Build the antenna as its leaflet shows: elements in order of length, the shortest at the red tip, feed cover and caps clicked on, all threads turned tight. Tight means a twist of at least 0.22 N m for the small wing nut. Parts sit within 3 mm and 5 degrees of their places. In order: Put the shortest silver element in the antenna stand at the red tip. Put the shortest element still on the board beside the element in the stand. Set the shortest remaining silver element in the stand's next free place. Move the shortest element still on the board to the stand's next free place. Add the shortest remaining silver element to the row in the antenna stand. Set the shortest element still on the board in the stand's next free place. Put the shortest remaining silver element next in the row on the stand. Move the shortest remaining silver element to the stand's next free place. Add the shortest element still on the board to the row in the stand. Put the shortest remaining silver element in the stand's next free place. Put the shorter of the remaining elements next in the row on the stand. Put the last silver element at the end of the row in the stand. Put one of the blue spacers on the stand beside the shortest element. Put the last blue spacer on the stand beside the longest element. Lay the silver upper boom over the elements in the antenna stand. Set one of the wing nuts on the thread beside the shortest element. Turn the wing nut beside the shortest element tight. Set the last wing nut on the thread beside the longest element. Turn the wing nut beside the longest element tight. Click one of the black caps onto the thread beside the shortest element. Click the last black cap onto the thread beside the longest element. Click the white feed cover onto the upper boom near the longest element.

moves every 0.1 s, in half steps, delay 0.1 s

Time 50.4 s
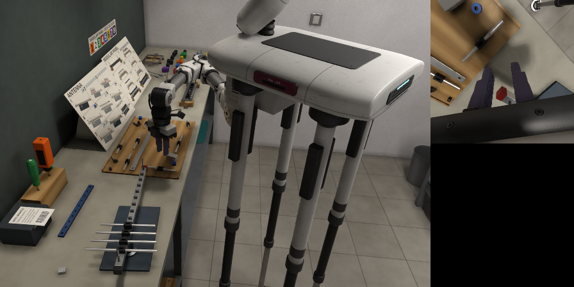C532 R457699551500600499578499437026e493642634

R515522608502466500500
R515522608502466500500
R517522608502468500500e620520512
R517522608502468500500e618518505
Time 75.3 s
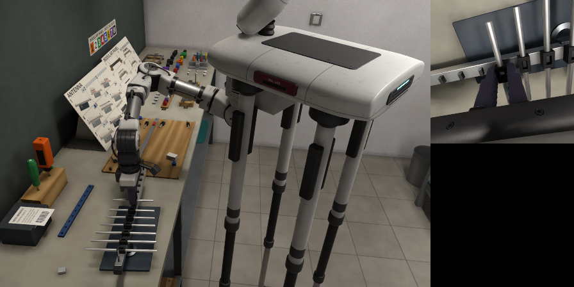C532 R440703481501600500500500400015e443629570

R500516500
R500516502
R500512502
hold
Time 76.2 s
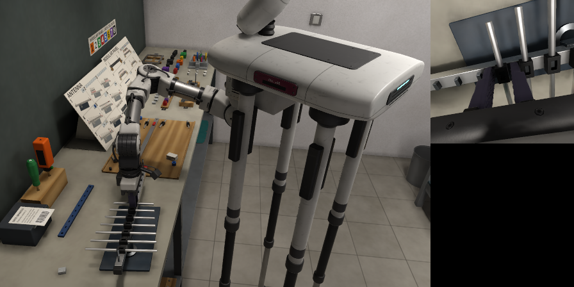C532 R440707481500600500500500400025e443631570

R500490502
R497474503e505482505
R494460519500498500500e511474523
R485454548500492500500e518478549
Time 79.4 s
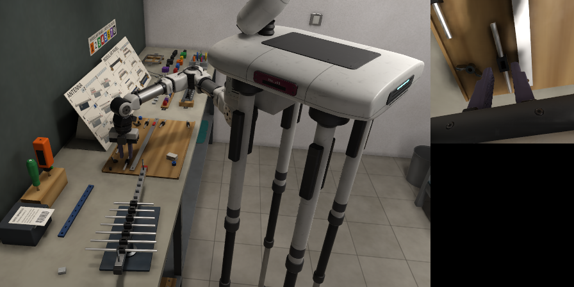C532 R415720569501600500600499495026e481652629

hold
R500500500500500500496
hold
R500506502
R501520506502500502500
R501530506
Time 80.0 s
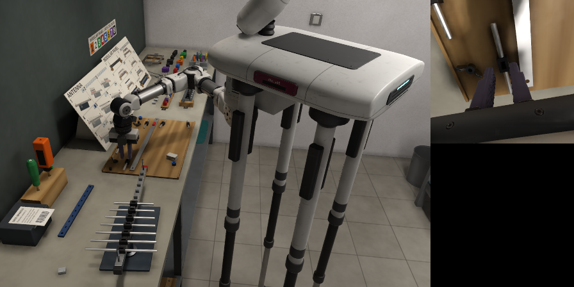C532 R415721569501600500600499495022e481652629

R501532504
R500524502
R500512500
R500502500
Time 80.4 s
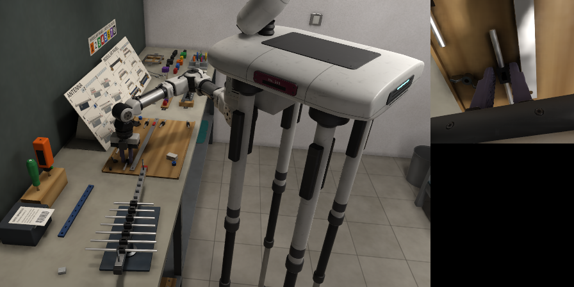C532 R415727570500600500600500495022e482655629

hold
R500500500500500500478
R500500500
hold
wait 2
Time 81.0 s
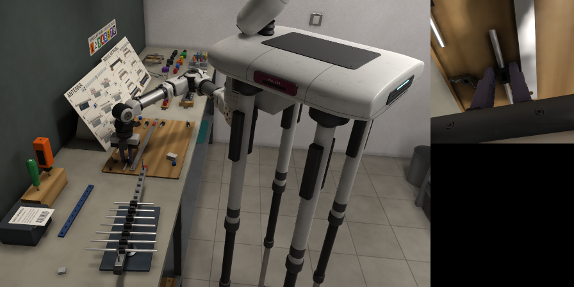C532 R415727570500600500600500495016e482656629

hold
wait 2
R500482500
R500460500e500472502
R503432497500504500500
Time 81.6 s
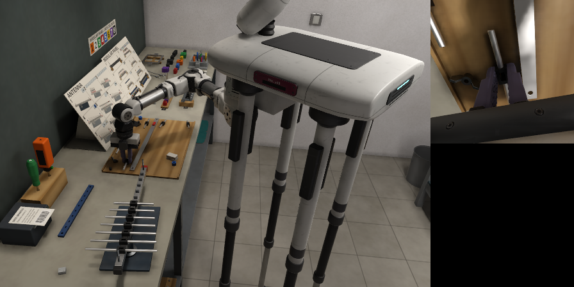C532 R415726570500600500600500495015e482655629

R504416493500512500500
R505410487500524500500e500452498
R506414481498532500500e495452493
R510420472498536498500e492456490
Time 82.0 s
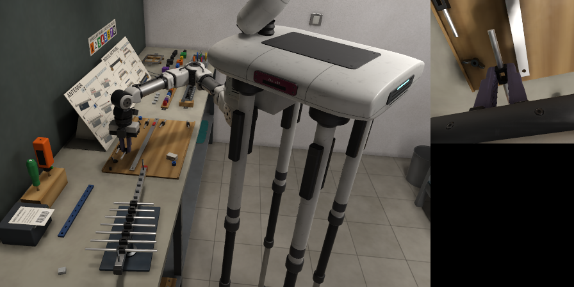C532 R416710568499600500599501486015e482646629

R514426464500538498500e487456485
R516434452500540500500e485456482
R519444443500540500500
R523458433500538500500
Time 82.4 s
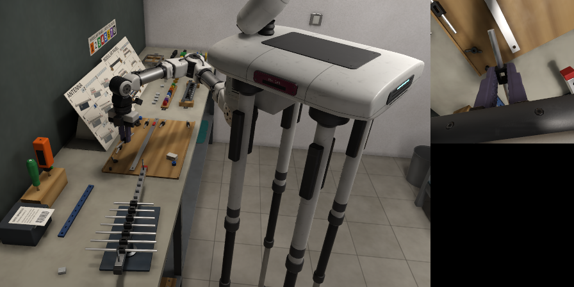C532 R418694561500600500592501460015e480637626

R524470425498538500500
R525480422498538500500e468470467
R527488422498538500500
R528496420500538498500
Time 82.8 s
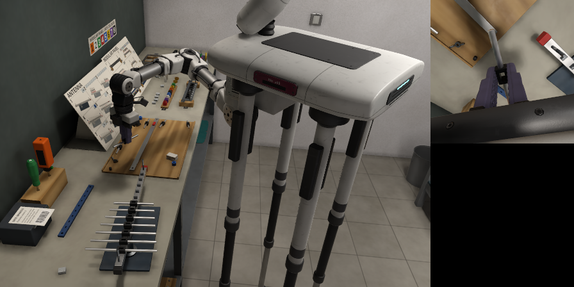C532 R423687546499600500577501436015e474630620

R528502420500540500500
R528508418498540500500e462480451
R528512420498540500500e462480449
R526514420498538500500e461484444
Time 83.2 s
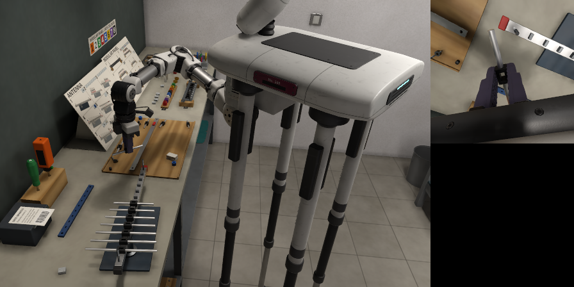C532 R428687529500600501556501417015e466626611

R525516422500538500500e461486442
R527518422498538500500e460500440
R527518422498540500500e455522443
R527518422498540500500e456524437
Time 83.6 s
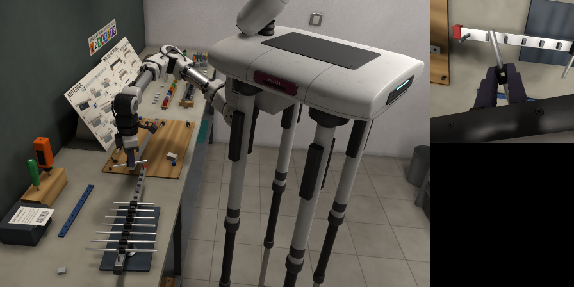C532 R433690513500600501531501405015e457623599

R527520422500538500500
R525524422500530500500
R524530427500522500500
R517536450
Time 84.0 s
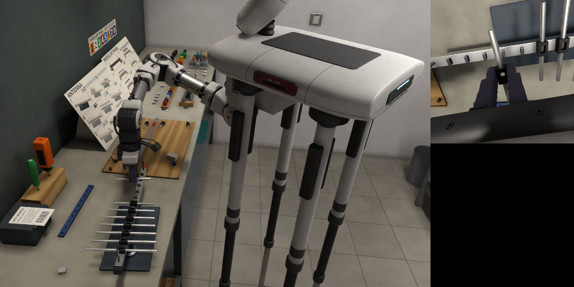C532 R438695496500600501506501400015e449626585

R509536477498504500500
R501522494
R500508500
hold
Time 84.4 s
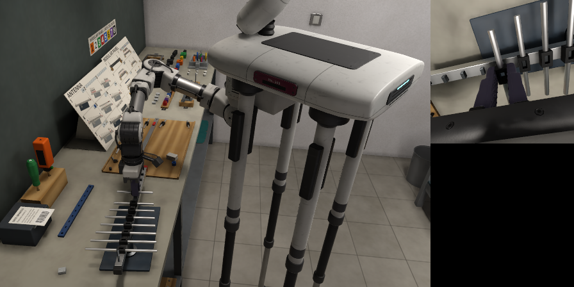C532 R441701489500600500500500400015e445629579

hold
R500510500e500496498
R500522500
R500528500
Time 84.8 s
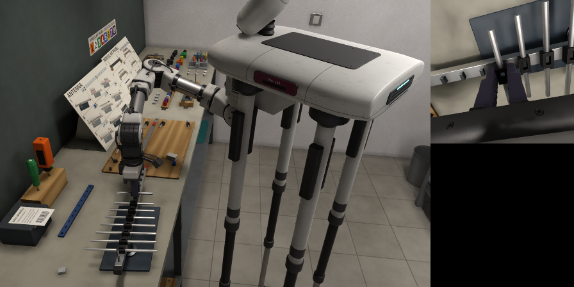C532 R441703489500600500500500400015e445629578

R500526500
R500516500
R500506500
hold
hold
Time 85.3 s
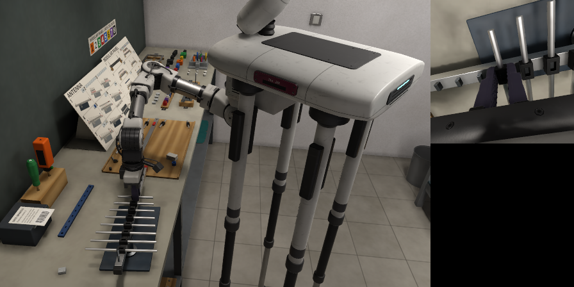C532 R441706489500600500501500400015e445631578

R500504500500500500510
R500504500500500500507
hold
hold
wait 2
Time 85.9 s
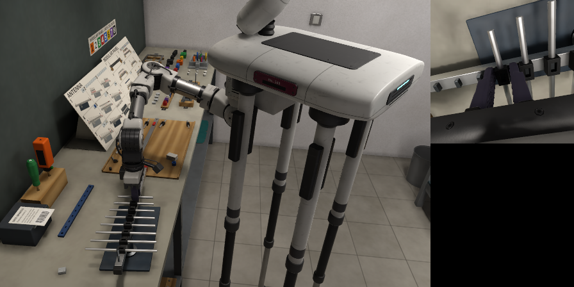C532 R441707489500600500501500400022e445631578

R500490502
R499474504
R491464521500498500500
R479464551500494500500
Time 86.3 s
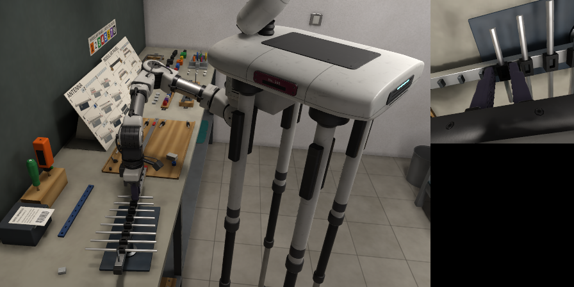C532 R440703490500600500501500400022e445630578

R469476575500486500504e531488572
R467490587500474500500e536496579
R467502587502466500500e535508575
R467504587502462500500e536514571
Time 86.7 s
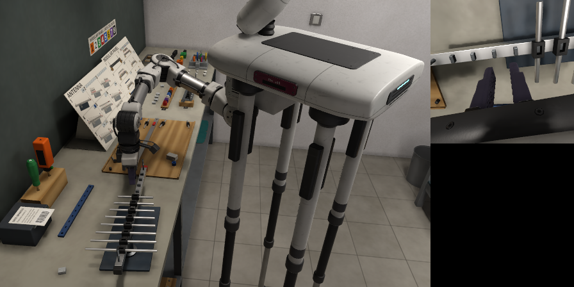C532 R435699506500600500514500401026e451628591

R467504585500460500500e538516568
R467504587500460500500e541514564
R467504587502462500500e542514560
R465504587502462500500e541514554
